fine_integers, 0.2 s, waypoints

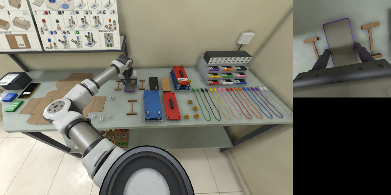R 838 122 28, 31 1 -95, 3 -100 0, 75. Base. Head 0 50. Camera 247 0 569, 64 0 -77, 0 -100 0
83788,12150,2849,-30977,-451,-4877,7480,0,0,0,26,8729

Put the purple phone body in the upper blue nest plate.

83801,12176,2855,-30981,-445,-4863,6173,-1,1,0,55,8724
